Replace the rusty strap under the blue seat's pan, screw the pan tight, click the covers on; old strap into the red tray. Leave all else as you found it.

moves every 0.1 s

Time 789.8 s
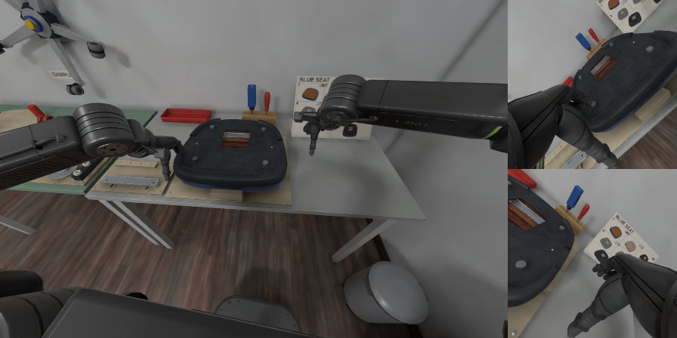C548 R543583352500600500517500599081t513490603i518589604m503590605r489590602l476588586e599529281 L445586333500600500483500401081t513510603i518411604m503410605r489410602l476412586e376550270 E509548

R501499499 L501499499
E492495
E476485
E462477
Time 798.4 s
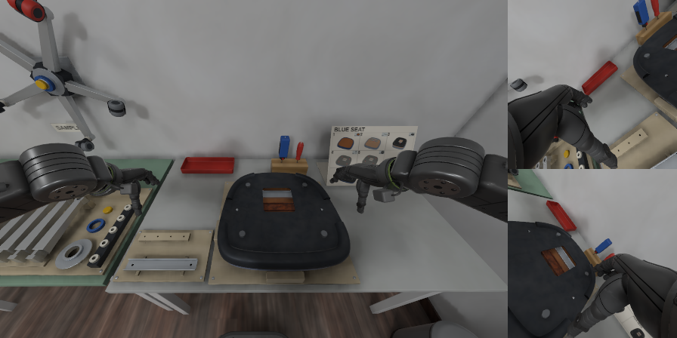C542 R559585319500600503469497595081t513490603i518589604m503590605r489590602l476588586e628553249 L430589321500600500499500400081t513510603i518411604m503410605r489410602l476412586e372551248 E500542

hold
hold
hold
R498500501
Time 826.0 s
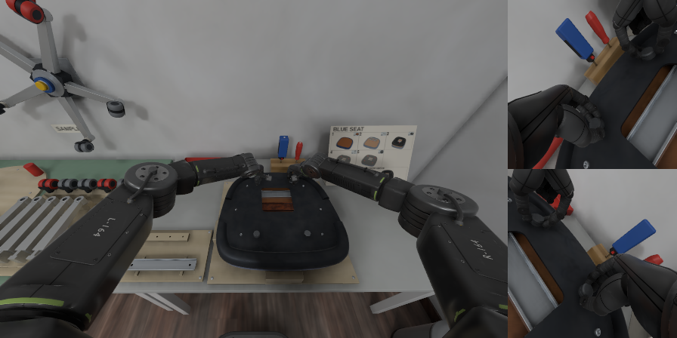C542 R543638381499600503469497595014t514525604i520551605m506551606r491536547l482535543e589574296 L505638382501600503469503405016t513476604i520449605m505447606r491464547l482465542e445569309 E500542

Rt500499500i500502500m500501500 Li500499500m500499500
Rt500498500i500503500m500502500 Lt500501500i500498500m500498500
Rt500498500i500503500m500503500 L499499498t500501500i500497500m500497500
Rt500497500i500503500m500503500 Lt500502500i500497500m500497500
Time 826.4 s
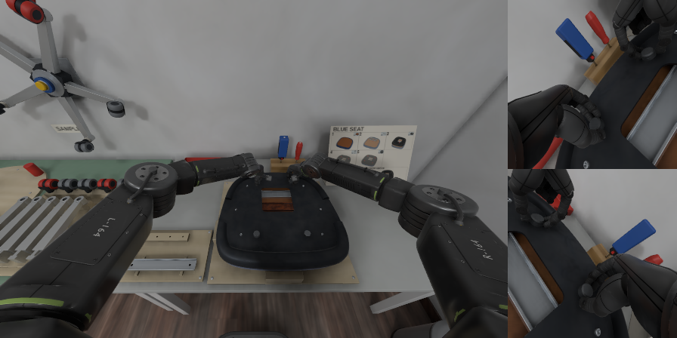C542 R543638381499600503469497595018t513523604i520554605m506553606r491536547l482535543e589574296 L505638382501600503469503405019t512478605i520447605m506445606r491464547l482465542e445569309 E500542

Rt500492500i500508500m500510500r500498502l500500502 Lt500509500i500490500m500491500r500501503l500502502
Rt500492500i500509500m500510499r500499502l500499502 Li500489500m500491499l500502505
Rr500498505l500498505 Lt500506500r500502506l500501503
Rt499497500r500500504l500499503 Lt500502500r500500504l500499504
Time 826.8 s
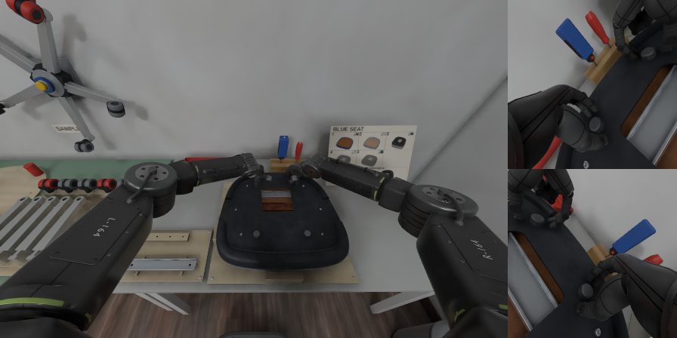C542 R543638381499600503469497595036t513515604i520563605m506564605r491534551l482533546e589574296 L505638381501600503469503405037t512486605i520436605m506435605r492466551l481467546e445569309 E500542

Rr500499503 Lr500500503l501500503
Rr500500502l501500501 Lr500500502l501501503
Rl501500501 Lm500501500l501501502
Rr500500502 Lr500500502
Rl500500501 Lr500500501l500500501
Rr500500502l500500501 L499498498
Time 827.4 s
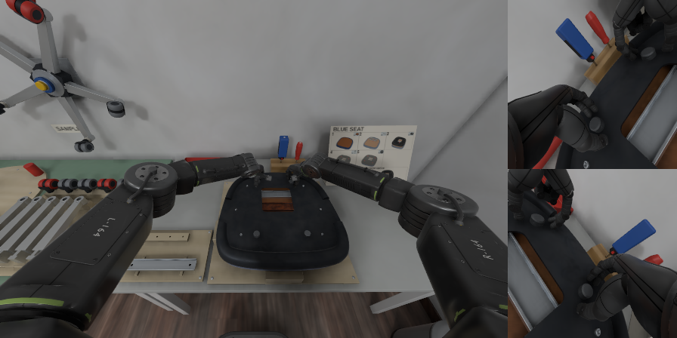C542 R543638381499600503469497595037t512514604i520564605m506564605r492534554l482533548e589574296 L505638381501600503469503405038t512486605i520435605m506436605r492466555l482467550e445569309 E500542

R499496499l500500501 L499492498r500501501
R499493499l500500501 L499482499
R499488498l500500501 L497471497
R499485498 L493463494
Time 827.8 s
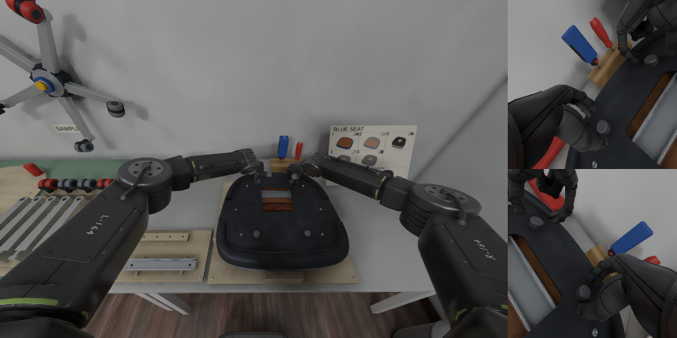C542 R543635381499600503469497595037t512514604i520564605m506564605r492534555l482533549e590573296 L504631381501600504469504405038t512486605i520435605m506436605r492466556l482467550e443566309 E500542

R499482498e502491501 L483463486500498500500
R499480499e501489503 L469469477499496500500e459475495
R499479499 L457476469499495500500e447477491
R499478498500501500500 L451480464498495500500e443480487
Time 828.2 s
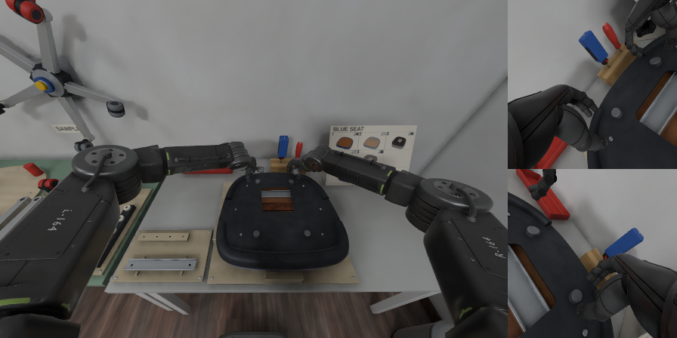C542 R543629381499600503469497595037t512514604i520564605m506564605r492534555l482533550e591570296 L494621374501600504473504404038t512486605i520435605m506436605r492466556l482467550e430558308 E500542

R500476498501502500500 L449481462498494500500e445481482
R502475497501503500500 L449481462498494500500
R504473497502504500500 L450481462498494500500
R505472497502505500500 L450481462498494500500
